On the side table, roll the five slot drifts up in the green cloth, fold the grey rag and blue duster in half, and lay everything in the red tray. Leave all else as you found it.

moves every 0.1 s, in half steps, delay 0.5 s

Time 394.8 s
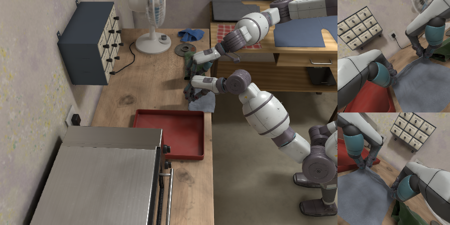C548 R520740529460591494410460485000t519548653i526563655m506562655e644712623 L517740495461591514586541470000t519449654i532438655m505437654e636756408

R540518496498502514500 L538520498504498516500
R536522495498502516500 L536524497504498516500
R534528497498502516500 L534528499504498516500
R532530496498502516500 L531528500505498514500
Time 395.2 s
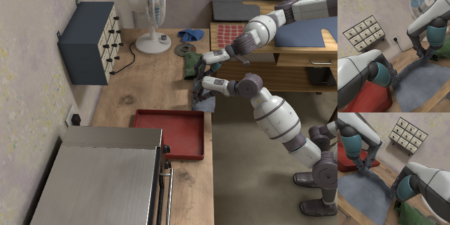C548 R529740528451587493414450487000t519548653i526563655m506562655e653717626 L526740494453586516582550472000t519449654i532438655m505437654e647761406

R526530497498502514500 L525528499505498514500
R519528497499502512500e535526493 L519528499503498511500
R515524500499502510500 L515526500504498509500
R511520499500500508500 L513520499502500507500
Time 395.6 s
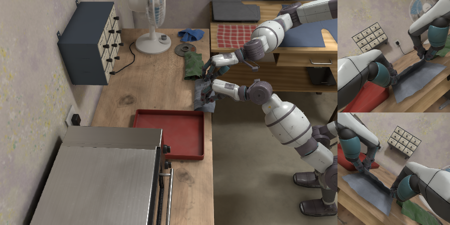C548 R536744528442581492420441489000t519548653i526563655m506562655e664724625 L533744493443580518576560475000t519449654i532438655m505437654e662766405

R509518498499500504500 L508516500500500506500
R506510500499500504500 L504510499501498504500
R504506499
hold
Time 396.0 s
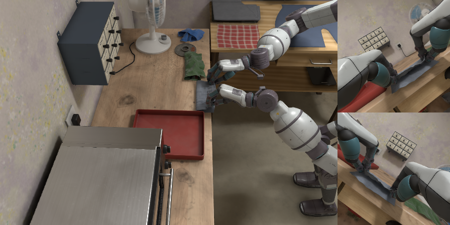C548 R541749527434575492426434491000t519548653i526563655m506562655e671730624 L538749493436574520571567478000t519449654i532438655m505437654e674770406

hold
L500500500
hold
hold
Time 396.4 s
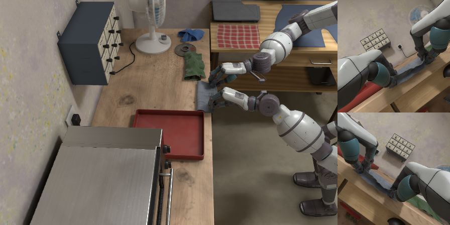C548 R543752527431572492428431491000t519548653i526563655m506562655e675733623 L540752493434572520569569479000t519449654i532438655m505437654e679771408

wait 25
R496498499 L498498501
R492496500 L494496500
R487494501501500498500 L487494501501502498500
R483494502 L483492502
R481496501499500498500 L483496502499500496500
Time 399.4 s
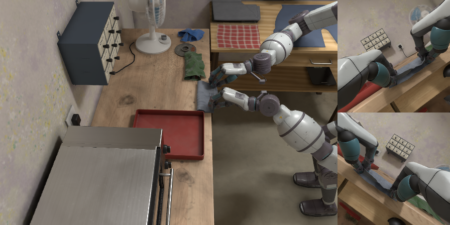C548 R543752527431572492428431491000t519548653i526563655m506562655e674733623 L540752493433572520569569479000t519449654i532438655m505437654e679771408

R483500502499500496500 L483500502
R485502502 L485502502499500498500
R487504501 L489502501
hold
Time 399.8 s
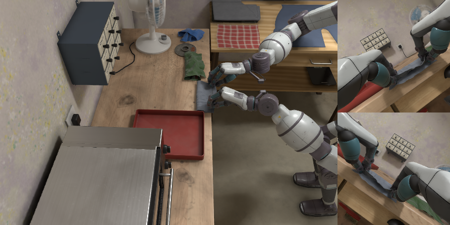C548 R540751527432573492428432491000t519548653i526563655m506562655e672732622 L537751493434572521569569479000t519449654i532438655m505437654e675770407

L498500499
hold
hold
hold
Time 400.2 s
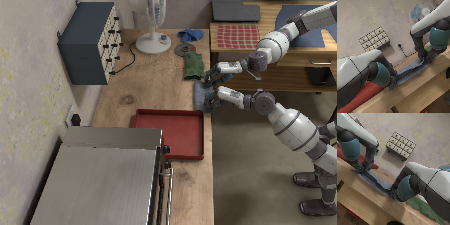C548 R537751527433574492426433491000t519548653i526563655m506562655e670732622 L534751493436574520571567478000t519449654i532438655m505437654e672769408

L500502500
R499502502
L500504500
R499504502 L498504499
hold
L500502500
R500502500 L500504500
hold
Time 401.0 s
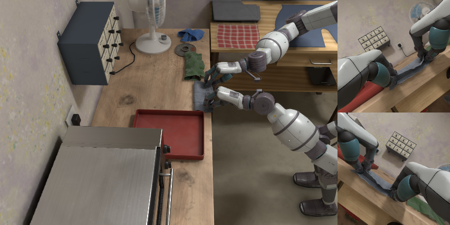C548 R537751527433574492426433491000t519548653i526563655m506562655e670732622 L534751493436574520571567478000t519449654i532438655m505437654e672769408

R502504501 L502504501
R506502500 L506504500
R511502499 L510504501
R513502499 L513504499
R510502501 L510504501
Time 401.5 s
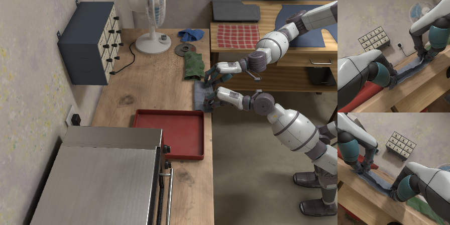C548 R537751528433574492426433491000t519548653i526563655m506562655e670732622 L534752493435574520570568478000t519449654i532438655m505437654e672769408

R506502500 L506502500
hold
hold
hold
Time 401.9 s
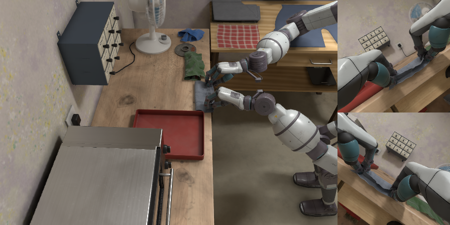C548 R539751527433574492426433491000t519548653i526563655m506562655e671732622 L536752493435574520570568478000t519449654i532438655m505437654e674770408

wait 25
R500500500 L502500499
R502498499499500502500 L504498499501500502500
R508500500500500506500 L509500498503500505500
R513502499500500508500 L513502499502500507500
L511502499
R502500499499500504500 L506500500
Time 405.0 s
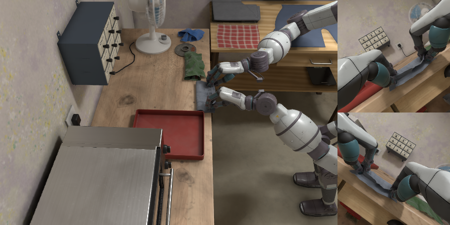C548 R540751527433574492426433491000t519548653i526563655m506562655e672732622 L537752493435574520571567478000t519449654i532438655m505437654e674770408

L500500500
hold
hold
hold
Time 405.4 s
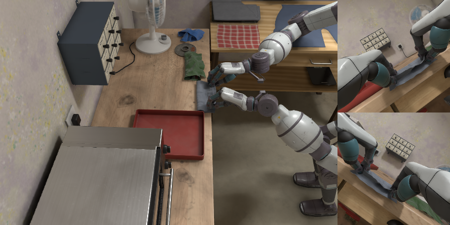C548 R542751527431572492429430491000t519548653i526563655m506562655e675734622 L539752493433571521568570479000t519449654i532438655m505437654e679771408

R499498502 L496496499m501506497
R497496503t504515495i502490496m500499498 L493492496501500502500t504485494i497508496m501500498
R497494503t503497499i503510502m500513500 L493492496t503504498i499492500m501488500
R498496501t502484500i503520500m500520500 L498494499t503520500i499479500m501479501
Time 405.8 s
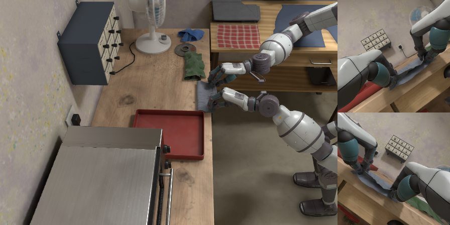C548 R542751527430571492430429491000t519548653i526563655m506562655e675734622 L539752493433571521568570479000t519449654i532438655m505437654e679771408

R498496499t501480500i502521500m501517500 L498494501t503523501i499479501m500480501
R498494499i501519499m500514500 L497494503t501519501i498482500
R502494499t500494500i500507499m500507500 L504496501t500507500i499493499m500496500
R509494498 L510496501t500501500
R515494498 L515494500
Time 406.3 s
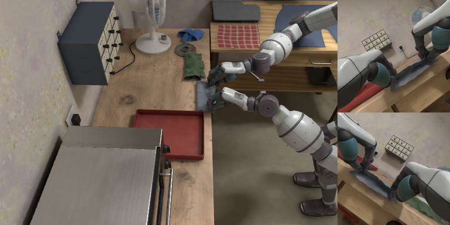C548 R541750528430571492430429491000t521547652i529567656m505568654e675734622 L538751492432570521567571480000t519450652i531434655m506430653e678770408

R515494498i500499500 L515492500
R513496497 L515494500
R511494497 L512496501
R513494497e502494507 L513496499
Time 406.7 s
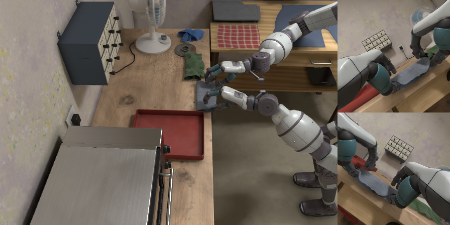C548 R541749528430571492430429491036t521529653i530587655m506586654e675733622 L538750493432570521567571480037t521471653i530414654m506414654e678771408

R515496498 L515496500
R517498498 L517496498
R516498500 L516498500
R510498501 L511500499
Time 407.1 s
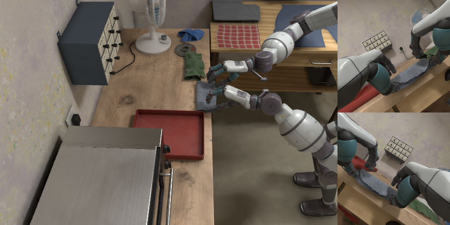C548 R544748527430571492430429491036t521530653i530586654m506586654e676733623 L541748492432570521567571480037t521470653i530414654m506414654e680771408

hold
hold
hold
hold
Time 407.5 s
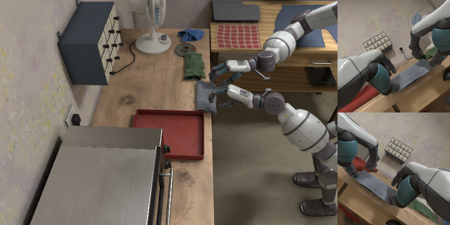C548 R548747527430571492430429491036t521530653i530586654m506586654e678732624 L544747492432570521567571480037t521470653i530414654m506414654e682771408

R500492508501502496500t500498500i500502500m500502500 L499490504499502498500t500502500i500498500m500498500
R497482520500502492500t500494500i500506500m500506500 L495480509498506493500t500505500i500495500m500495500
R493470533501504490500t500493500i500507500m500507500 L490470514496508491500t500507500i500494500m500493500
R490462545500506485500t500495500e480446536 L487464517495510486500t500505500m500495500e417478469
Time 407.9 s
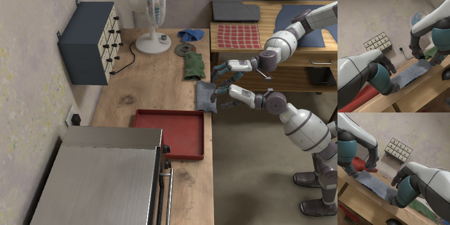C548 R548747527430571492430429491036t521530653i530586654m506586654e678732624 L545747492432570521567571480037t521470653i530414654m506414654e683771408

R489452557501508480500 L485452525492514483500
R486442567502508476500 L482442528491518481500
R486442573501508475500 L482442536491520479500
R487446577501508475500e485418541 L480446544491518479500
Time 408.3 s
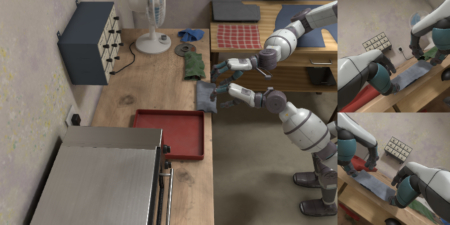C548 R548745529432573492427432492043t521526653i530590654m506590654e676728627 L545745494435573522569569477043t521473653i530410654m506410654e676770405

R486454581502510476500e489420541 L477458556492518483500
R485460585502510476500 L474466564494520486500
R487470588499510479500 L475476570493520488500
R486476589498510485500 L476480572494520492500
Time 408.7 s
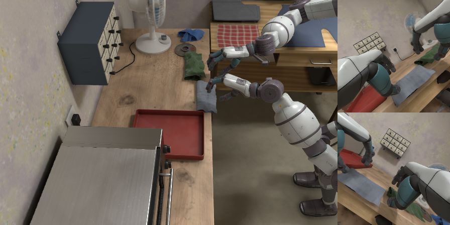C548 R546734542443582497418443496050t521523653i530593654m506593654e672713636 L542735499446581524573559466050t521477653i530407654m506407654e653762401

R487488592497510487500 L478490573495518495500
R489494592499510487500 L478494573495516495500
R489500592499510487500e523458521 L478496575496516493500
R487502592499510489500e522460518 L477496577496516493500e438454531
